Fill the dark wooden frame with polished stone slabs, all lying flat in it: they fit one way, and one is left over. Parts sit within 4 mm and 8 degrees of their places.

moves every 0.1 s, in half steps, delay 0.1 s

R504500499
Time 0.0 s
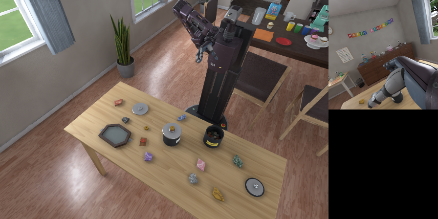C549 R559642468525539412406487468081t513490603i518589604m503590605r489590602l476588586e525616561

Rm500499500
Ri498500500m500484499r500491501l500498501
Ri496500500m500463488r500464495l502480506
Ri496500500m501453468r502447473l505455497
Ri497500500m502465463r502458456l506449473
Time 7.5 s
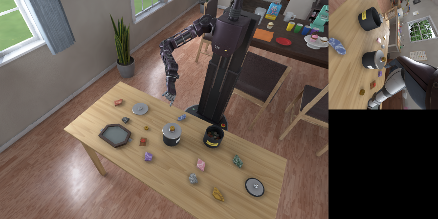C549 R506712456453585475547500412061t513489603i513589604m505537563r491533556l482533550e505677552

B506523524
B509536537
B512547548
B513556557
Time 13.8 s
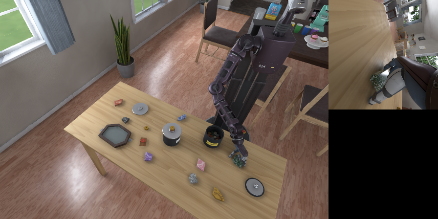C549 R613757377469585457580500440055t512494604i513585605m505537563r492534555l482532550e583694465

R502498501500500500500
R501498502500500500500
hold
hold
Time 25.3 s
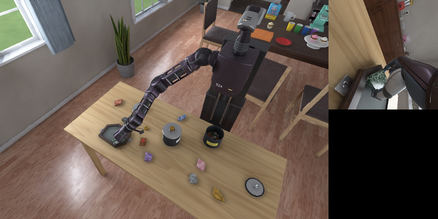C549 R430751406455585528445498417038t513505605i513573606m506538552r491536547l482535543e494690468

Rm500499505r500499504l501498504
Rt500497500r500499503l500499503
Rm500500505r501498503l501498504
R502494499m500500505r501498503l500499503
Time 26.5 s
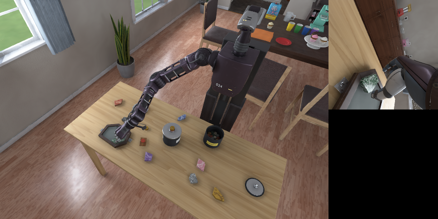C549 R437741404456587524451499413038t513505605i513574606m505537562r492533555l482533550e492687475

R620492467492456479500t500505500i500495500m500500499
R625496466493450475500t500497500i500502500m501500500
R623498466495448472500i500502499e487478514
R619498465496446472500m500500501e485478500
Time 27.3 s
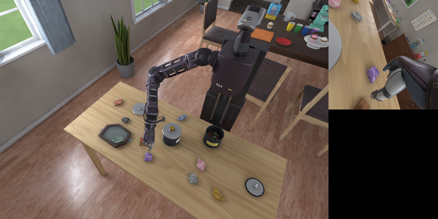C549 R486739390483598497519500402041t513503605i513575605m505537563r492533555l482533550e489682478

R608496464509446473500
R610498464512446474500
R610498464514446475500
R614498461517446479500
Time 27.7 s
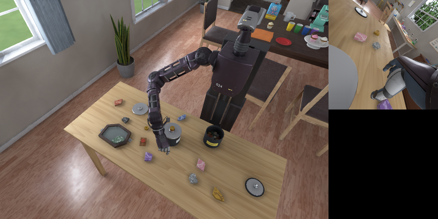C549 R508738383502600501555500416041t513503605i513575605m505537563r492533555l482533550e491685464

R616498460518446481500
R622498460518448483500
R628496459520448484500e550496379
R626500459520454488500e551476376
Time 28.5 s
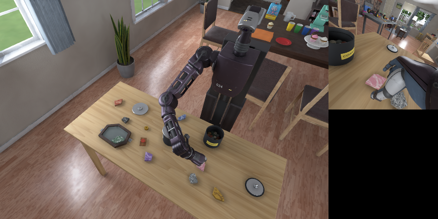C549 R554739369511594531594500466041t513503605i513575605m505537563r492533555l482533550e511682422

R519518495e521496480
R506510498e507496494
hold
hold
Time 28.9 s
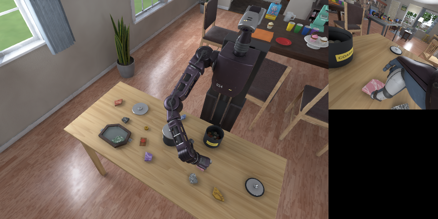C549 R557743368511594533595500469041t513503605i513575605m505537563r492533555l482533550e514681419

R502500501
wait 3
R502506501
R502516499
R502532499
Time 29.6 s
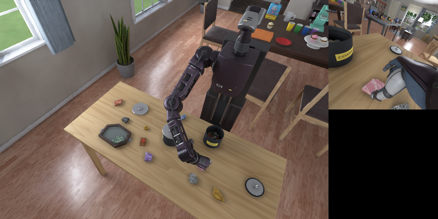C549 R557744368511594533595500469041t513503605i513575605m505537563r492533555l482533550e515682419

R502544499498502501500t500502499i500498500
R500546500t500504500i500493500m500500499
R500534500t500502500i500498500m500500499
R502522499m500499500
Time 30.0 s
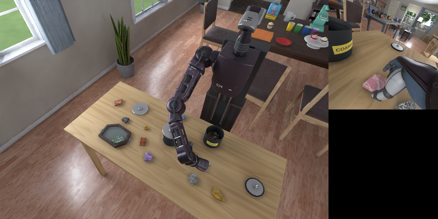C549 R557751368511594532595500468037t513505604i513573605m505537562r492533555l482533550e518685418

R502512499m500500501
hold
hold
hold
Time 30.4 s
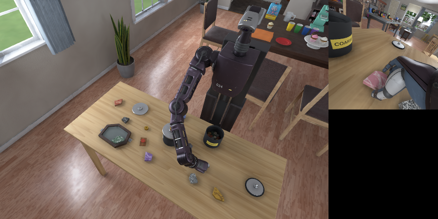C549 R557754368511594532595500468037t513506605i513573605m505537563r492533555l482533550e521687418

Rt500511500i500487500
hold
Rt500510500
Rt500501500i500497500
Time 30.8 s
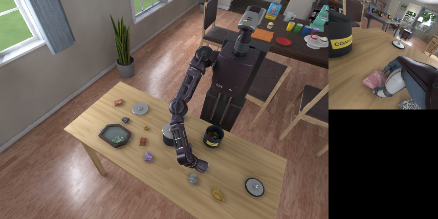C549 R557754368511594532595500468027t513512605i513565605m505537562r492534555l482533550e521687418

Rt500509499i501490499m500500498r500501499l500500499
Rt501516497i502483497m500500497r500500497l501500498
Rt501519496i502481495
Rt501521496i502479495m500500497r500500498l501500498
Rr500500498l500500498
Rm500500497r500500498
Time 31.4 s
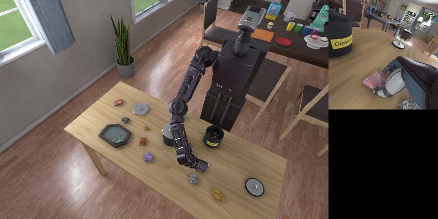C549 R557754368511594532595500468025t513512605i512563605m505537559r492534552l483533547e521687418

Rt502522495r500500498l500500498
R502498501
R502492501m500500497r500500498l500501498
R502484499
R502470499t501520496i503479495r499501498
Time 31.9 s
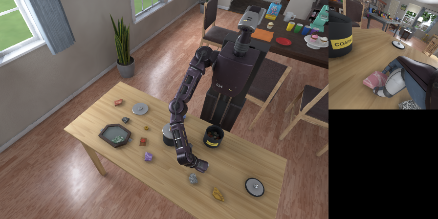C549 R557753368511594532595500468025t513513604i512564605m505537555r492533549l482533545e520686418

R502456501m500501498l500501499
R501432502e460468505
R497414503e452460507
R491404505500504500500t501521496r500501499l500501499e447456512
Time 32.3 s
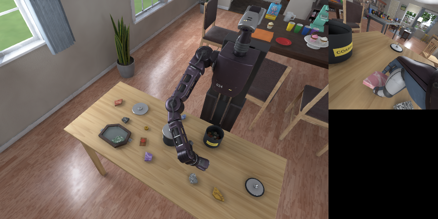C549 R557745368511594532595500468025t513513605i512564605m505538553r491534548l482534544e515683419

R486406508500510500500e445458519
R477414513502520499500e443460532
R467424517502530499500e439466544
R458438520500536500500e439470556
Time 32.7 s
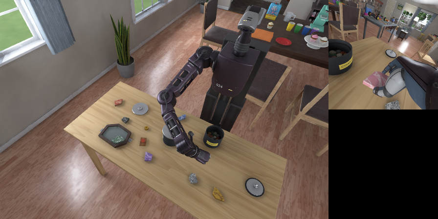C549 R553727369513594531592500461026t513513605i512564605m505538553r491535547l482535543e503674423

R451452524500536500500e443474563
R443464526499540498500e447478571
R438474530501542498500
R430486534502546499500
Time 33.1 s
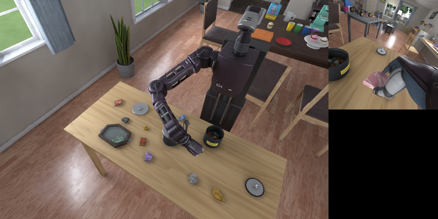C549 R542715374522594525576499436026t513513605i512564605m505538553r491535547l482535543e489668440

R427498535500550500500
R421506538500556500500
R421508538500558500500
R423510538500560500500
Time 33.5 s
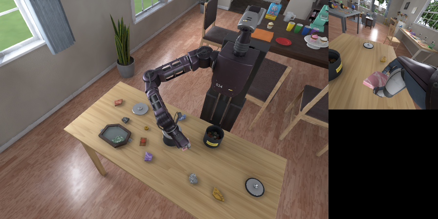C549 R526715381530594516548499412026t513513605i512564605m505538553r491535547l482535543e482665459

R425512535500560500500
R427512537502560499500e490476577
R428512534502560501500
R428510534501560502500
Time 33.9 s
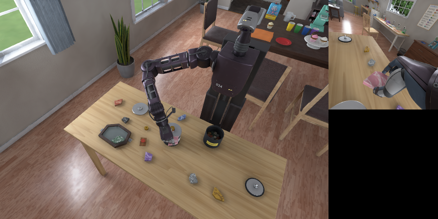C549 R510718388534594502508500400026t513513605i512564605m505538553r491535547l482535543e480661475

R430510534500560500500
R431510536500560500500
R430512534500560500500
R430512534500560500500
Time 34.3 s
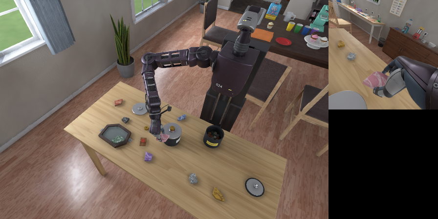C549 R495720395532594488466500406026t513513605i512564605m505538553r491535547l482535543e481659486

R430510534500560500500
R430510534501562502500
R430510532501560502500
R427512535500562500500t500521496r500501500
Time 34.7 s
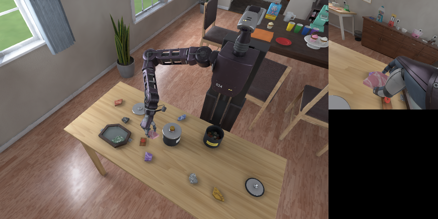C549 R482722400526594478435500424026t513513605i512564605m505538553r491535547l482535543e482659492

R425512535500560500500
R425512535500560500500
R423512536501560502500
R419516537501560502500
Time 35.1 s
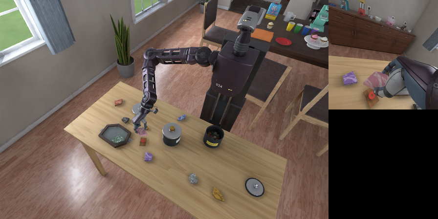C549 R464725408513594468407500463026t511513604i512564605m505538553r492536547l482535543e483660494

R417522537501560502500
R419530537500556500500e499516480
R427538535500552500500e499520473
R439544527500544500500
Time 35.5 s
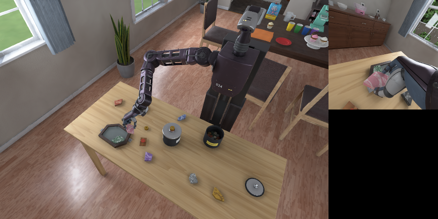C549 R446731416499594466400500503026t511513604i512564605m505538553r492536547l482535543e483663491

R456552520502536501500t503521496
R474554511502524501500
R489552505501512502500
R499536502500504500500
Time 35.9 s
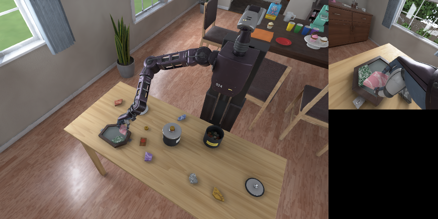C549 R437741419491594467403500525026t512513605i512564605m505538553r492536547l482535543e484670485

R502520501500502500500
hold
hold
R502498499
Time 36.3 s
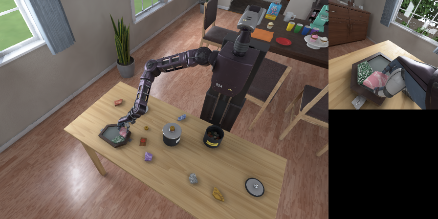C549 R437746420491594467404500526026t512513605i512564605m505538553r492536547l482535543e485672484

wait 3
R502498499
R501500498498504501500
R501502498
R501506498
R502508499
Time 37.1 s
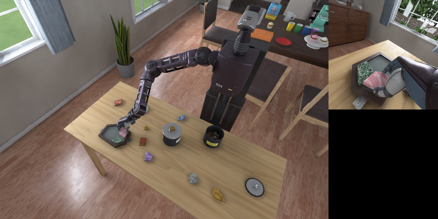C549 R437746419490594467404500528026t512513605i512564605m505538553r492536547l482535543e485673483

R502510499
R502510499
R502510499
R502510501
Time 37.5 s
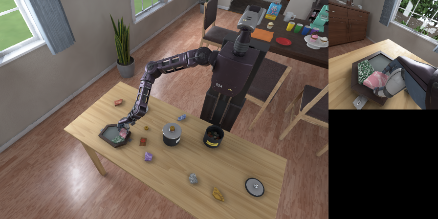C549 R437749419490594467404500528026t512513605i512564605m505538553r492536547l482535543e485674482

R502510501
R502508499
R504504499
hold
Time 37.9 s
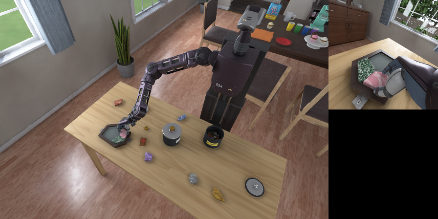C549 R437751419490594467404500528026t512513605i512564605m505538553r492536547l482535543e486675482

hold
R502498499
hold
Rt503521496
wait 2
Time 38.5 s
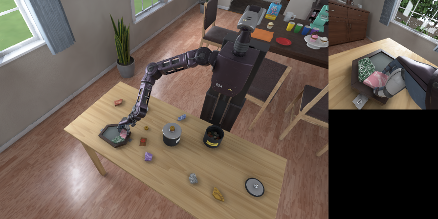C549 R437751419490594467404500528026t512513605i512564605m505538553r492536547l482535543e486676481

Rt501511498i501489498
Rt499500500i500500501
Rt499498500i500502500
Rt499496500i500504500
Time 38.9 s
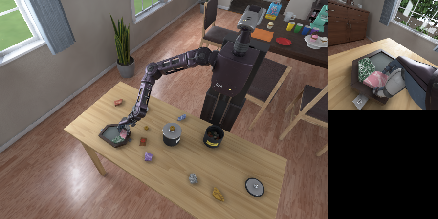C549 R437751419490594467404500528027t512512604i512565606m505538553r492536547l482535543e486676481

Rt500495500i500505499m500499502r500500501l500500501
R502500499t501497500i501504500m500499506r500497503l501498504
Rt501500500m500498506r500498505l500499503
Rm500500505r500499503l500498504
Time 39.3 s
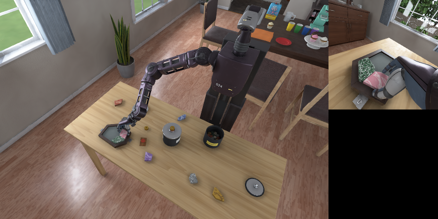C549 R437751419490594467404500528034t512507605i512570605m505536557r492534549l482534545e486676481

R502494501m500500504r500500502l500500503
R502488501r500500502
R502478501t500495500i500505500l501500501
R502466499r500500502l500500501
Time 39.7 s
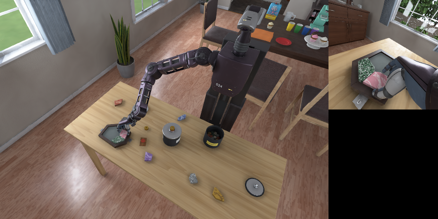C549 R437750419490594467404500528033t512508605i513571606m505536561r492534552l482534548e485675482

R500462506500502500500m500500501r500500502
R497464519498506501500l500500501
R492470538498510501500r500500502
R486476556496516501500r500500501
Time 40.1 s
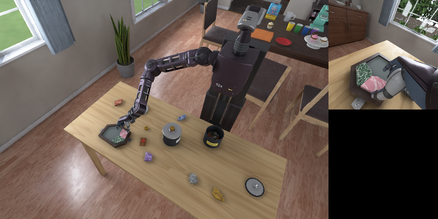C549 R437743422489594466405500531040t512503605i513575606m505536562r492534555l482534549e484670487

R481482574494524502500l501499500
R478486593495532504500
R472492611493540504500
R471494620491546507500
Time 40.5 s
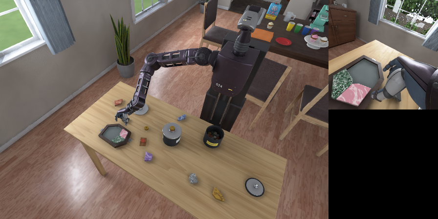C549 R432739438481592466412500547040t512503605i513575606m505536562r492534555l482533550e485664496

R468496625491550507500
R469496622492550508500
R467498623494550508500
R469498621494546508500
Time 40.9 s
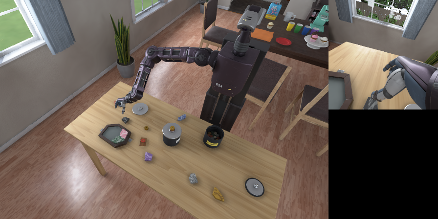C549 R425739460468589468430500571040t512503605i513575606m505536562r492534555l482533550e486659502

R473500607496538507500
R477504591498530507500
R484512569499522504500
R489518544501514502500
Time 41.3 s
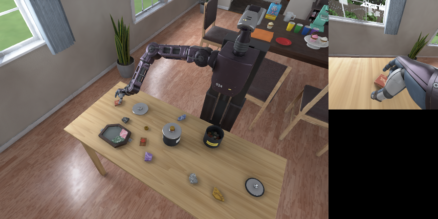C549 R418739485454586476454500589040t512503605i513575606m505536562r492534555l482533550e486656505

R494518524501508502500
R499516511
R501508502
hold
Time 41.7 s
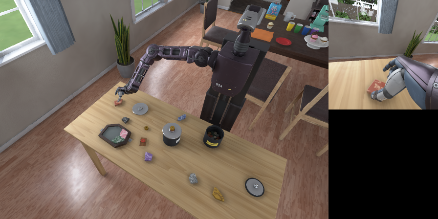C549 R417743490452585478459500591040t512503605i513575606m505536562r492534555l482533550e487658505

hold
hold
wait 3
R502508499e498504492
R502518499
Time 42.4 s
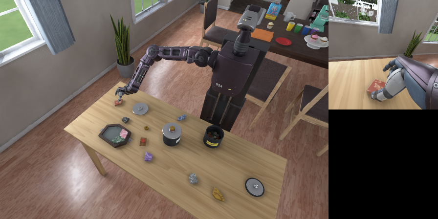C549 R417743490452585479459500591040t512503605i513575606m505536562r492534555l482533550e487659504

R501532498
R502542499i500501500
R502540499t500505500i500496500m500500499
R504532499500502500500t500502500i500498500m500501500
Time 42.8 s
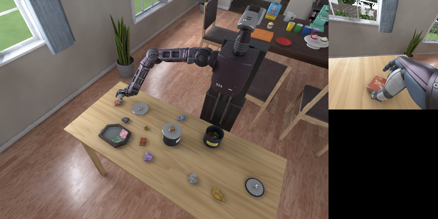C549 R417750490452585478459500591040t512503605i513575606m505536562r492534555l482533550e487665501

R504520499t500507500i500494500m500500499r500500499
R502510499t501500500i500500499m500500501r500501500
Rt500499500i500501500r500500501
Rt500497500i500503500r500500501
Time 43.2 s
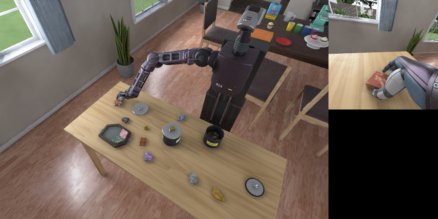C549 R417754490452585479459500591033t513508605i513571605m505536562r492534555l482533550e487668499

hold
Rt500511500i500489500
hold
Rt500511500i500489500
Rt500501499i500498499m500500499
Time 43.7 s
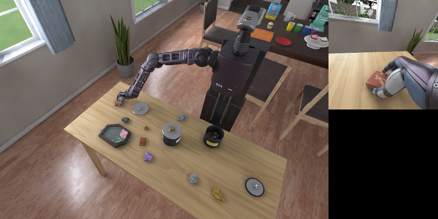C549 R417754490452585479459500591026t513513605i513566606m505536563r492534556l482533550e487668499

R502500499t500508498i501490498m500500498r500500498l500501499
Rt501516497i502483497m500500497l500500498
Rt501518497i502483497m500500497r500500497
Rt501521496i502480496m500500497l501500498
Rm500500497r500500498l501500498
Ri502480495r500500498
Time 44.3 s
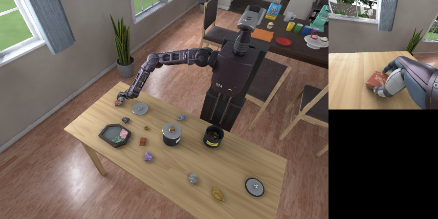C549 R417754490452585479459500591024t512514604i512564605m505536558r492534552l483533547e487669499

Rm500500497r500500498l500500498
R501498498
R501492498m500500498r500500498l500500498
R502482499m500500498r500500498l500501498
R502470499
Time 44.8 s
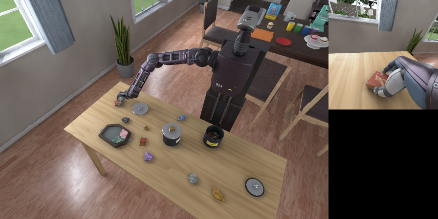C549 R417753490452585479459500591024t512514604i512564605m505537555r492533549l482533544e487667500

R503462495
R502458483500496500500m500501499r500501499l500501499
R500464469500492500500
R497472453500488500500
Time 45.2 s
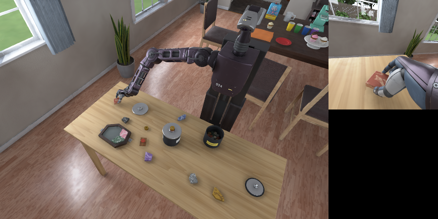C549 R417746487453585478457500590024t512514604i512564605m505537553r492534548l482535543e486662502

R494478439500484500500
R492484419500476500500t503521495r499501499
R492488403500470500500
R490488387500462500500
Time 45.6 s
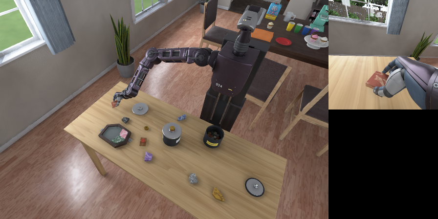C549 R415743474456585472446500584024t513514604i512564605m505538553r492535548l482535543e486662501

R489490377498458501500
R487492371498454501500t501520496r500501499e491524451
R487492369500454500500
R489492377500460500500
